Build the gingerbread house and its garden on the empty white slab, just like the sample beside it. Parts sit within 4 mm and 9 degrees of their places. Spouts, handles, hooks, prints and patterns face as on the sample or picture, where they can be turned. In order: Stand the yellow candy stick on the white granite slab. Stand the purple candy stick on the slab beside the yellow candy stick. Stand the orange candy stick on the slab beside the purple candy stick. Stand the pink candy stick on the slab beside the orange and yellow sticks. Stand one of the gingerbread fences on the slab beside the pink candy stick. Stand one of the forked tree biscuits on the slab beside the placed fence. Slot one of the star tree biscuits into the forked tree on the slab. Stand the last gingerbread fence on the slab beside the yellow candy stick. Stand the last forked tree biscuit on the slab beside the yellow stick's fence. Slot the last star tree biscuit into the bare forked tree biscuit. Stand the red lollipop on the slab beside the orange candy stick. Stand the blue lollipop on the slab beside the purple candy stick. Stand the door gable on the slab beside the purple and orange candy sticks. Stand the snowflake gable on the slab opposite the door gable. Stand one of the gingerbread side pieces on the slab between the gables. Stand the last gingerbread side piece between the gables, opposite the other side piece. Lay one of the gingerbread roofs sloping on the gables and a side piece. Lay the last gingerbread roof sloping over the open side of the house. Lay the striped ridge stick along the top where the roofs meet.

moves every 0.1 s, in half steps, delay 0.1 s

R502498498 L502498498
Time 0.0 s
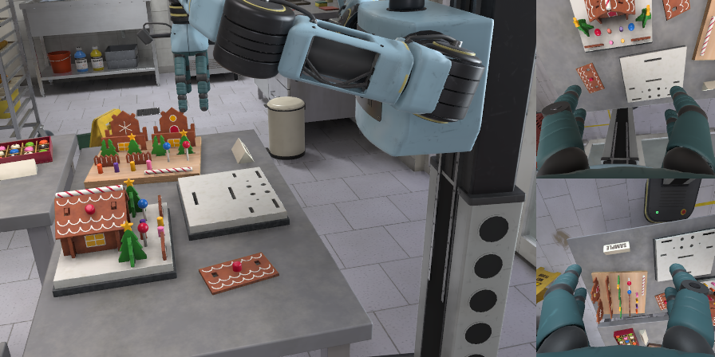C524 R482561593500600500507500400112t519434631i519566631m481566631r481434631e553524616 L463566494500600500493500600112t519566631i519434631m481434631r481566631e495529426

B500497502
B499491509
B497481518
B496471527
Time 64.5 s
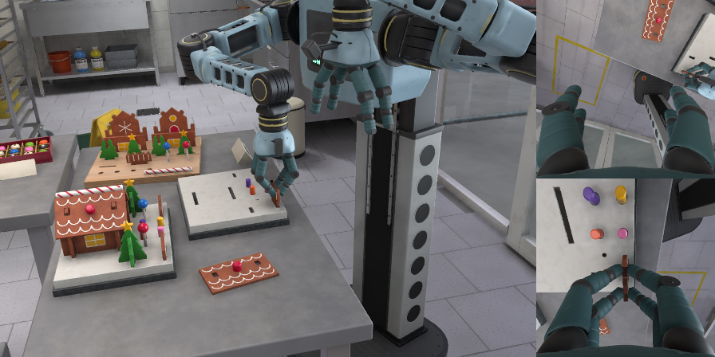C524 R499623510499600499597502523001t519491630i519508631m481509630r481492631e457563574 L530566455500600500445500583112t519566631i519434631m481434631r481566631e600542449

R500514502
R500514504
R500512504
R500510504
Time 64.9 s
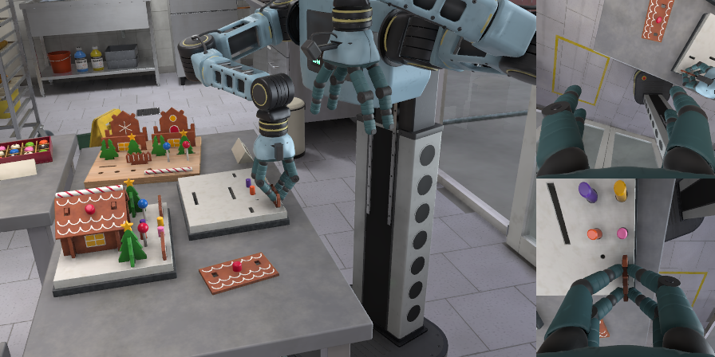C524 R499626510499600499597502523001t519491630i519508631m481509630r481492631e457564574 L530566455500600500445500583112t519566631i519434631m481434631r481566631e600542449

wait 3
Rt500506498i500490496m500491497r500509496
Rt501500500i500501500m500501500r500499500
Rt500498500i500502500m500502500r500498500
Rt500496500i500504500m500504500r500496500
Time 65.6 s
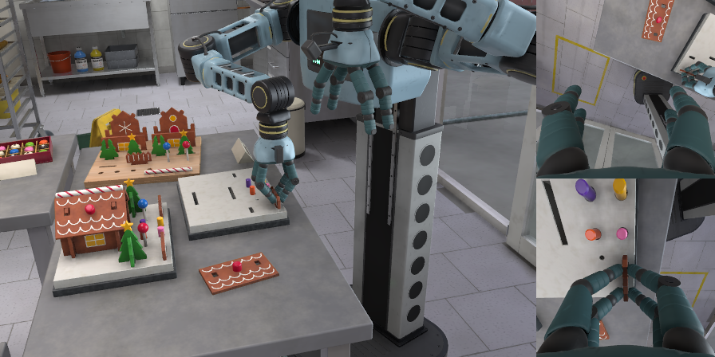C524 R499627510499600499597502523002t519490631i519509631m481510631r481491631e457565574 L530566455500600500445500583112t519566631i519434631m481434631r481566631e600542449

Rt500489500i500512500m500510500r500489500
R502498502t500488500i500513500m500513500r500488500
Rt500492500i500510500m500509500
hold
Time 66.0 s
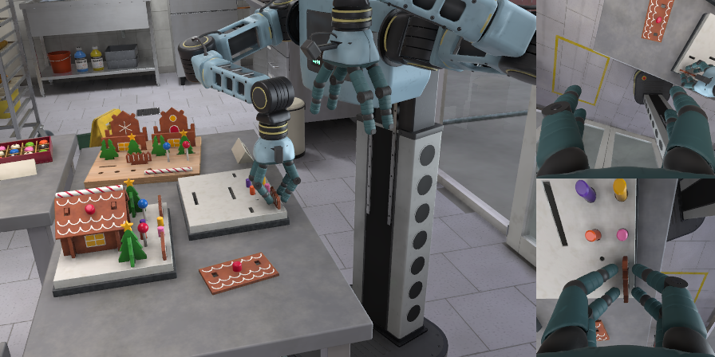C524 R499627510499600499597502523022t519480631i519519631m481518631r481482631e457565574 L530566455500600500445500583112t519566631i519434631m481434631r481566631e600542449

hold
hold
hold
hold
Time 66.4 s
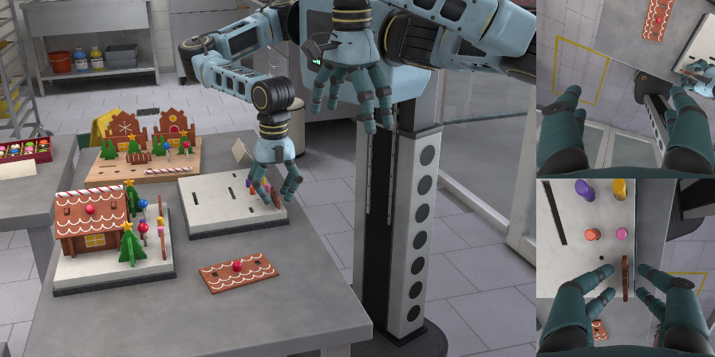C524 R499627510499600499597502523030t519477631i519523631m481523631r481477631e457565574 L530566455500600500445500583112t519566631i519434631m481434631r481566631e600542449

R500496504
R500492504
R500484504
R500472502
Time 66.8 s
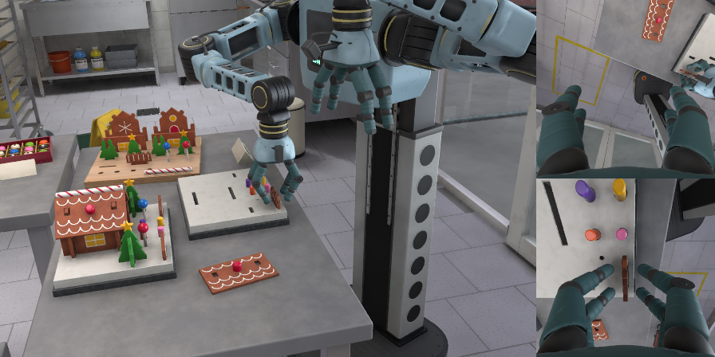C524 R499627510499600499597502523030t519477631i519523631m481523631r481477631e457565574 L530566455500600500445500583112t519566631i519434631m481434631r481566631e600542449

R494460508500496500500
R480448518500488500500
R456444538500478500500
R429446559500468500500
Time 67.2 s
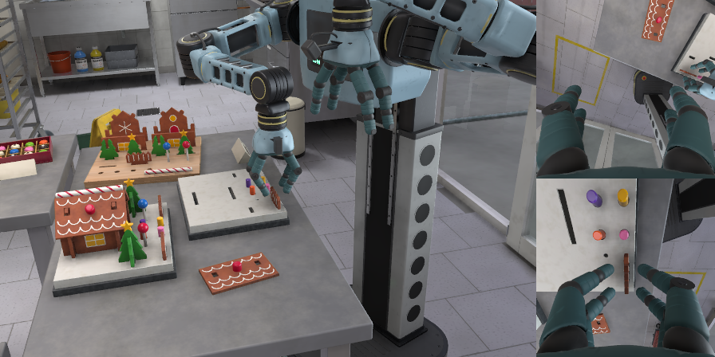C524 R498621511499600499597502524030t519477631i519523631m481523631r481477631e456562575 L530566455500600500445500583112t519566631i519434631m481434631r481566631e600542449

R409454573500462500500
R397462583502460500500
R391468587502460500500
R389474587502460500500
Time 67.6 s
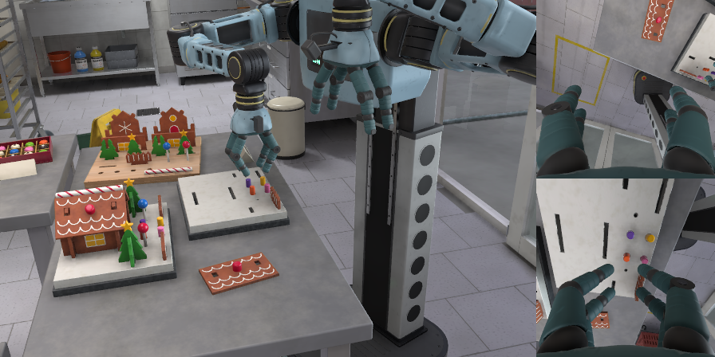C524 R485613521499600498591502542030t519477631i519523631m481523631r481477631e448558588 L530566455500600500445500583112t519566631i519434631m481434631r481566631e600542449

R389478589502458500500
R389482589502458500500
R389486589502458502500
R387488589502460502500
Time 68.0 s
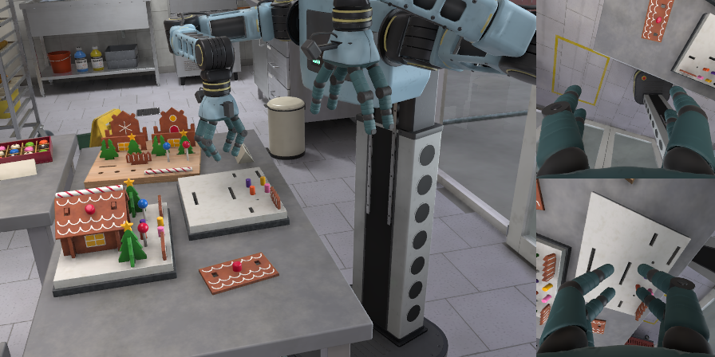C524 R467609534500600498579501562030t519477631i519523631m481523631r481477631e444555608 L530566455500600500445500583112t519566631i519434631m481434631r481566631e600542449

R387490589502460502500
R387490589502458500500
R389492589502458500500
R389494589502458500500
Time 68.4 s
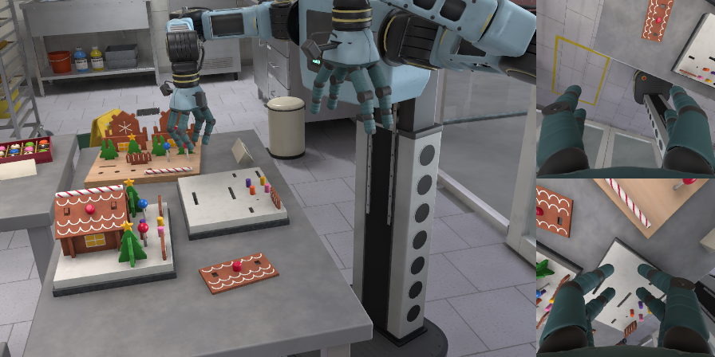C524 R449608548500600499562501578030t519477631i519523631m481523631r481477631e445553626 L530566455500600500445500583112t519566631i519434631m481434631r481566631e600542449

R389496589502460502500
R389496589502458502500e521490558
R389498587502458502500e518488548
R389500587500458502500
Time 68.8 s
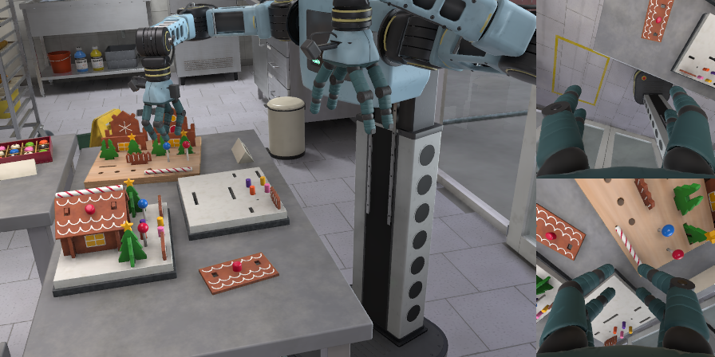C524 R431607563500600499543500590030t519477631i519523631m481523631r481477631e448552637 L530566455500600500445500583112t519566631i519434631m481434631r481566631e600542449

R389502587500460502500
R389506589500460502500
R389508587502458502500
R389514587502458502500
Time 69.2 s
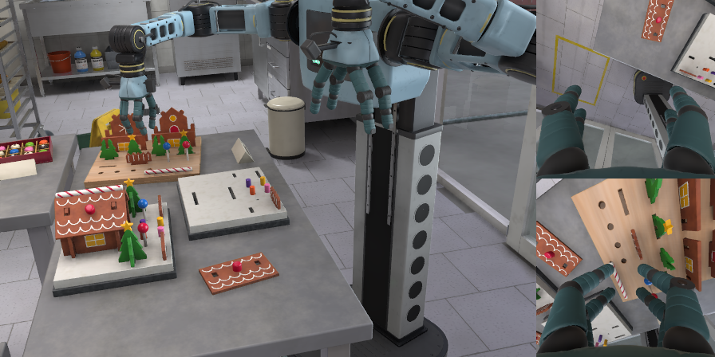C524 R412607576500600499521501598030t519477631i519523631m481523631r481477631e451551643 L530566455500600500445500583112t519566631i519434631m481434631r481566631e600542449

R397518581502460502500
R409526571502464502500
R433530555500472502500
R458534532500482502500
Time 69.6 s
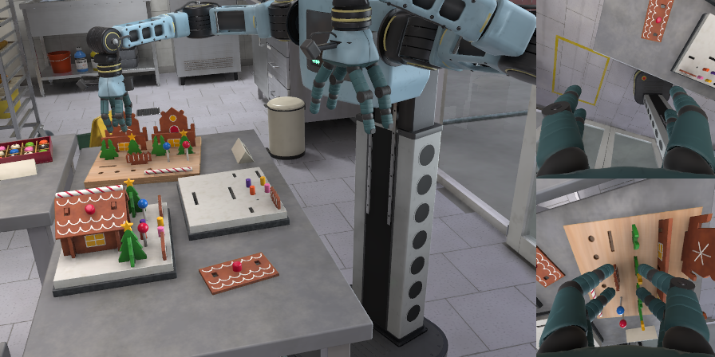C524 R395610590501600500499500600030t519477631i519523631m481523631r481477631e451552642 L530566455500600500445500583112t519566631i519434631m481434631r481566631e600542449

R480530516500490502500
R494522504
hold
R502506500
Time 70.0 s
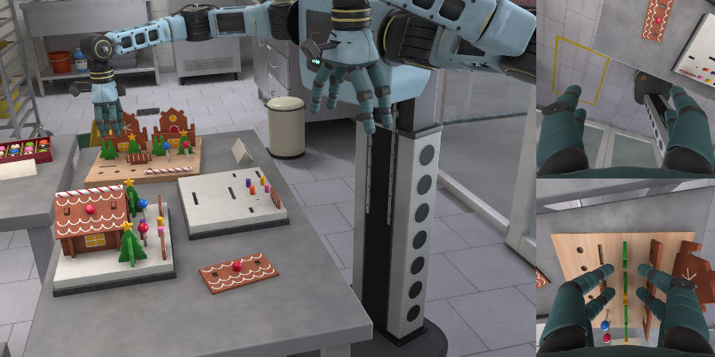C524 R389615594501600500491500600030t519477631i519523631m481523631r481477631e450554641 L530566455500600500445500583112t519566631i519434631m481434631r481566631e600542449

hold
R502500500
hold
hold
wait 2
